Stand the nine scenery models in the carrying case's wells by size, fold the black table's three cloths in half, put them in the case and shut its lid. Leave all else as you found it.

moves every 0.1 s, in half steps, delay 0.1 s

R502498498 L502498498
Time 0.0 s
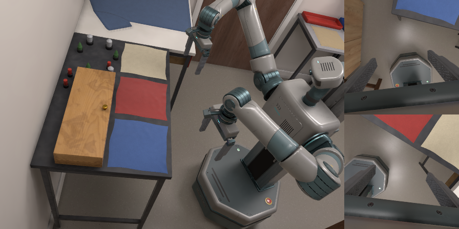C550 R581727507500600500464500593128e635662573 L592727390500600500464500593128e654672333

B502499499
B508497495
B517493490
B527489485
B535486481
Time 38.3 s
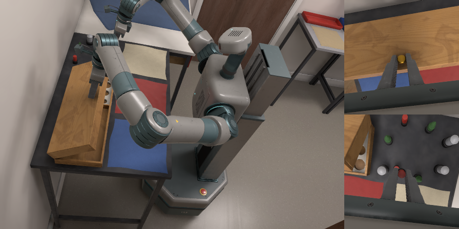C550 R481739526475597500500500600018e536690600 L471729437483599500501500600022e526676365

L441474498
L439478497
L437482499
L437486499
L435490499
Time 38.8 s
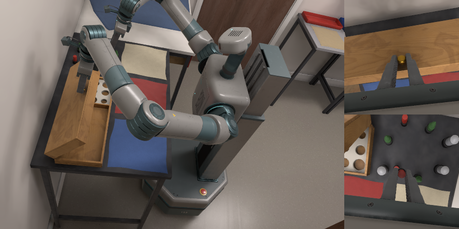C550 R481739526475597500500500600018e536690600 L459723437483599500501500600022e523676372

L435494499
L435496499e477506550
L435502499
L437504499
L441508500
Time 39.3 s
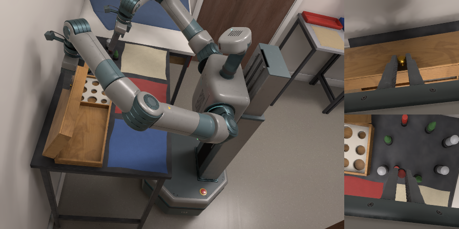C550 R481739526475597500500500600018e536690600 L446721437483598500501500600022e519676381

L447510499
L455512499
L464512498
L474510499
L482508500
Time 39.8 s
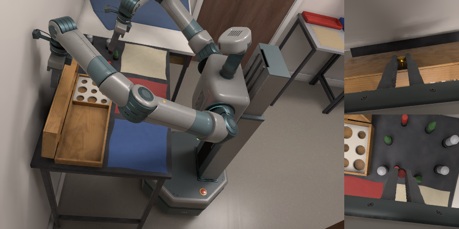C550 R481739526475597500500500600018e536690600 L436722437482598500501500600022e515679389

L490506500
hold
hold
hold
L502502498500500500523
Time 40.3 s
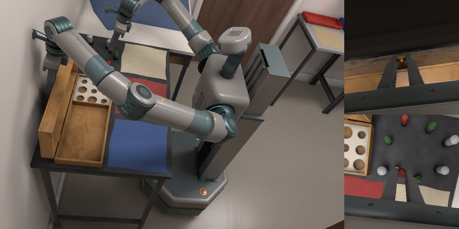C550 R481739526475597500500500600018e536690600 L433723437482598500501500600022e514680392

hold
hold
hold
L504498501
hold
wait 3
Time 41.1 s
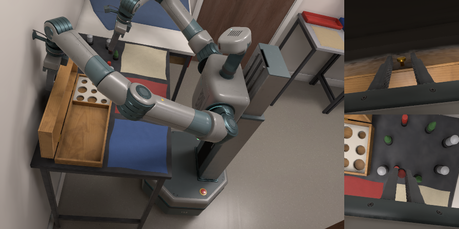C550 R481739526475597500500500600018e536690600 L433724437482598500500500600045e514680392

hold
R501498494 L504490499
R502498490 L507478497
R502498482 L511458498
R501500474 L517442497
R501500465 L534434495
R501500457 L555438491
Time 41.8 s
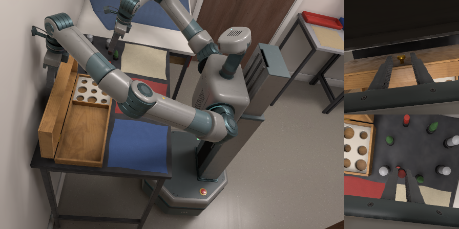C550 R481739524475597500500500600018e534690599 L434718437482598500500500600045e515678393

R500500451 L583454483
R501500447 L607472478e541472411
R499502445e472488457 L622484475e546476397
R499502445 L626492473e550482400
R497502446 L625504467e550492398
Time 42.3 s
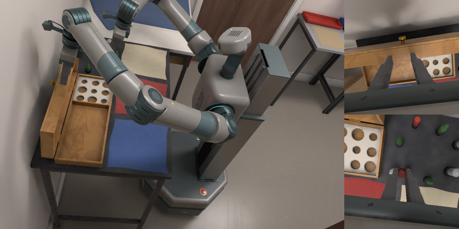C550 R480740515475597500500500600018e529688592 L449710434481598499500501600045e522671380

R497502446 L621516458e550502398
R497502446 L617528451502500500500e550510396
R497502446 L615532447e554516399
R497502446 L614534444e555520403
R497502446 L614534444502500500500e558522408
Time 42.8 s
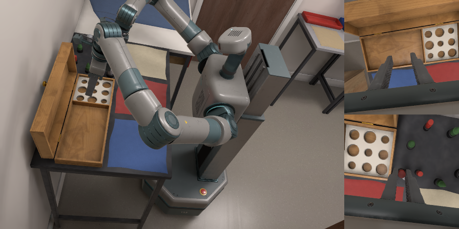C550 R479741504475597500500500600018e524686583 L473713426480598500500500600045e533670359

R497502446 L614534444500498502500
R497504446 L614536444
R497502448 L614536446500500502500
R497502448 L612534446e566530422
R496502450 L607534449502500500500e566528428
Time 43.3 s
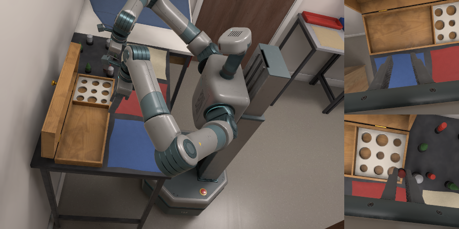C550 R478742493476597500500500600018e520685574 L496720415477597500500500600045e546675340

R495502454 L600530452
R497502458 L590528460500500500500
R497502465 L579524464500500502500
R498502471 L565520471
R499500477 L554514475
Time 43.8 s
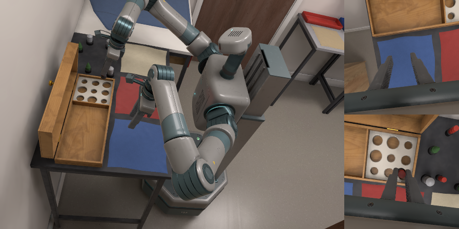C550 R477742483476597500500500600018e516684565 L515726405476597501500499600045e559680327

R502500482 L543510482
R501498488 L531508488
L520504494
hold
hold
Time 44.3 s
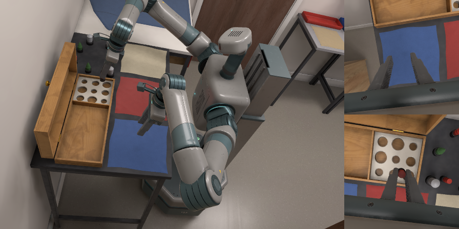C550 R477743479475597500500500600018e515684561 L523729401475597501500499600045e565684322

hold
hold
hold
hold
L503498505
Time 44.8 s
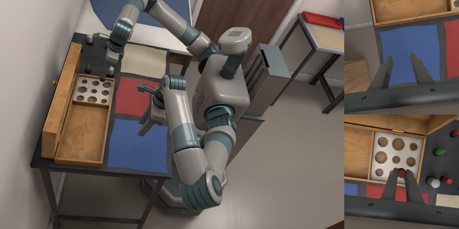C550 R477743479475597500500500600018e515684561 L524729401476597501500499600045e565684322

hold
hold
L502498502
hold
hold
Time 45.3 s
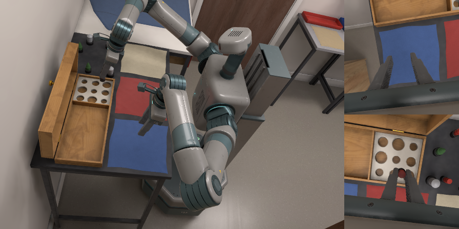C550 R477743479475597500500500600018e515684561 L524729401476597500500499600045e565684322

hold
hold
R491502506
R477506512
R457512518
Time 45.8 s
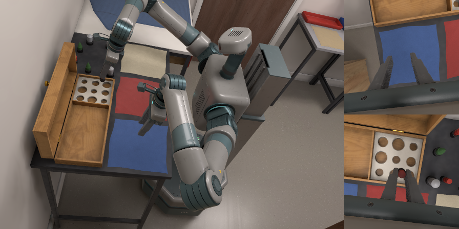C550 R476743479475597500500500600018e515685561 L524729401476597501500499600045e565684322

R444516523
R431520528
R424522531e491524502
R426522531
R435524527
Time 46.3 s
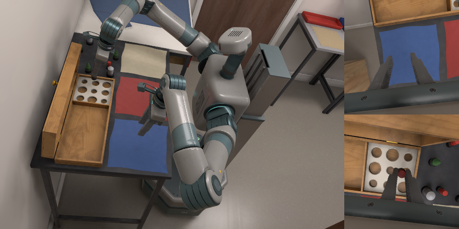C550 R465746483476597500500500600018e513689562 L523729401476597501500499600045e565684322

R453526521
R468530514
R484532509
R495532505
R499526504
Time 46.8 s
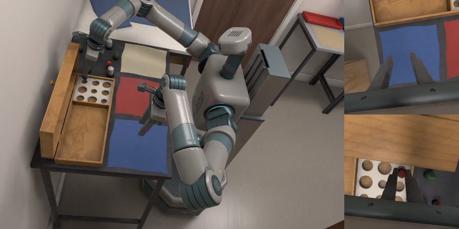C550 R455753487476597500500500600018e512694562 L524729401476597501500499600045e565684322

R502518502
R502510502
hold
hold
hold
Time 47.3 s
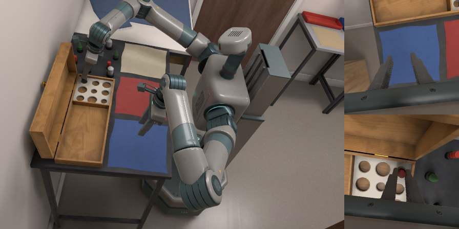C550 R455756487475597500500500600018e511695563 L524729401476597501500499600045e565684322

hold
hold
hold
hold
hold
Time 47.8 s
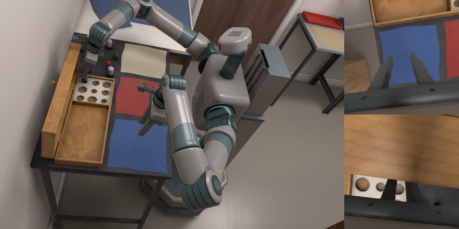C550 R455756488475597500500500600018e511695563 L524729401476597501500499600045e565684322

hold
hold
hold
hold
hold
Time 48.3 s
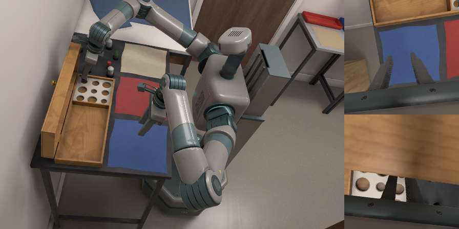C550 R455756488475597500500500600018e511695563 L524729401476597501500499600045e565684322

hold
hold
hold
hold
hold
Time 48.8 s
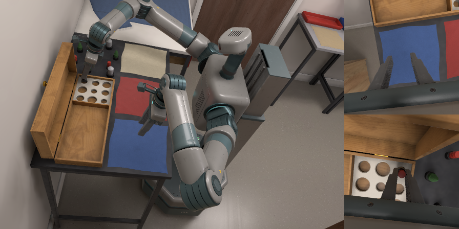C550 R455756488475597500500500600018e511695563 L524729401476597501500499600045e565684322

hold
hold
hold
hold
hold
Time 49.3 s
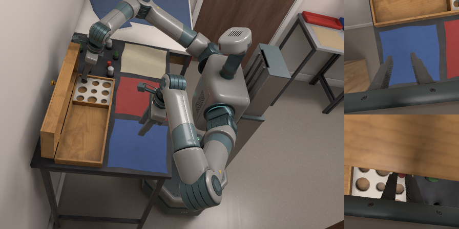C550 R455756488475597500500500600018e511695563 L524729401476597501500499600045e565684322

hold
hold
hold
hold
hold
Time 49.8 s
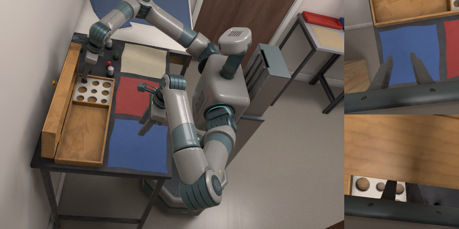C550 R455756488475597500500500600018e511695563 L524729401476597501500499600045e565684322

hold
hold
hold
hold
hold
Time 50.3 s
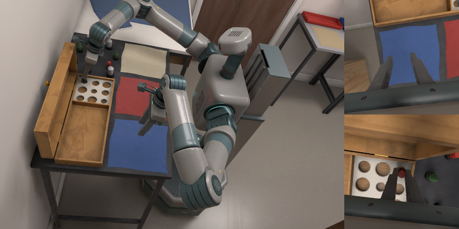C550 R455756488475597500500500600018e511695563 L524729401476597501500499600045e565684322

hold
hold
hold
hold
hold
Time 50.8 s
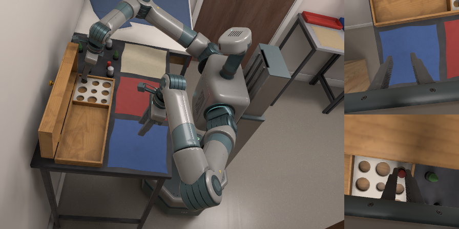C550 R455756488475597500500500600018e511695563 L524729401476597501500499600045e565684322

hold
R502504500
R502508500
R502516500
R502518502
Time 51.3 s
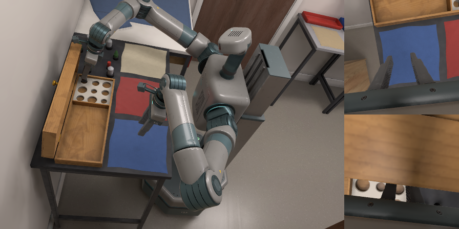C550 R455757487475597500500500600018e511696563 L524729401476597501500499600045e565684322

R502518502
R502514502
R502512502
R502508500
hold
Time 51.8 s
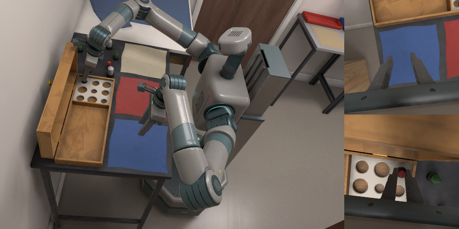C550 R455761487475597500500500600018e511697563 L524729401476597501500499600045e565684322

hold
hold
hold
R502500502
hold
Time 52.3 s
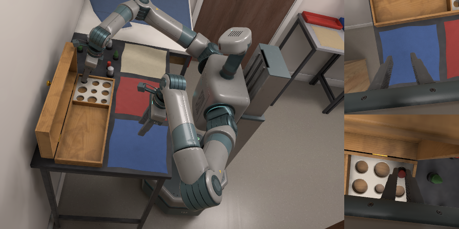C550 R455761487475597500500500600018e510698563 L524729401476597501500499600045e565684322

R502500502500500500510
hold
hold
hold
hold
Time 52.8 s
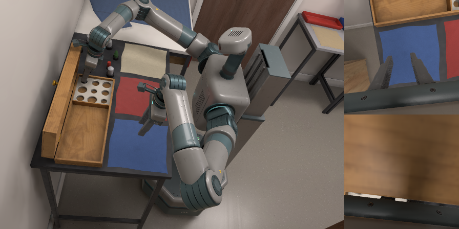C550 R455761487475597500500500600018e510698563 L524729401476597501500499600045e565684322

hold
hold
hold
hold
hold
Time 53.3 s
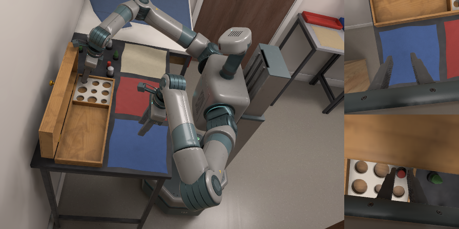C550 R455761487475597500500500600028e510698563 L524729401476597501500499600045e565684322

hold
hold
hold
hold
hold
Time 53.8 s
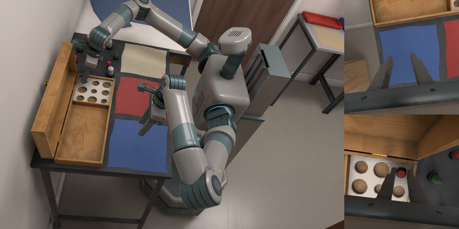C550 R455761487475597500500500600028e510698563 L524729401476597501500499600045e565684322

R502496500
R504490501
R504480501
R505466503
R505452503
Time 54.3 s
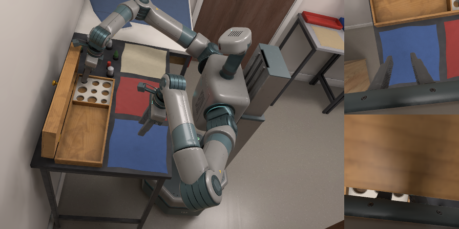C550 R455760487475597500500500600028e511697563 L524729401476597501500499600045e565684322

R506440511
R507438524500500500508
R507452553
R508470577500500500506
R507486591e530500572
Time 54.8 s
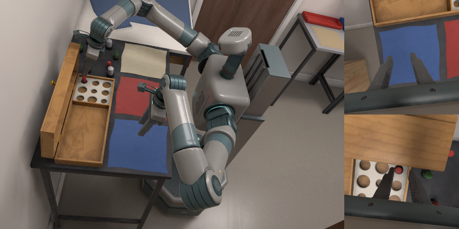C550 R456750490475597500500500600036e513693565 L524729401476597501500499600045e565684322

R505494593498500500504e532504572
R505498581
R502504568500502500500
R500512547
R498520528
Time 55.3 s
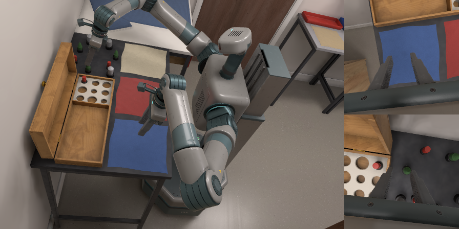C550 R457749508475597499500501600045e520694580 L524729401476597501500499600045e565684322

R497522514
R499520506
R500514502
hold
hold
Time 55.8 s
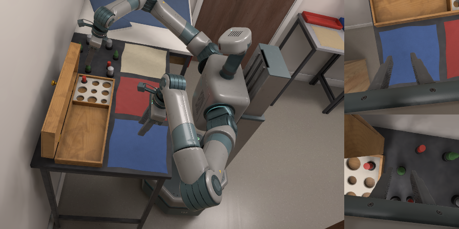C550 R456753511475597500500500600045e520696582 L524729401476597500500499600045e565684322

hold
hold
hold
hold
hold
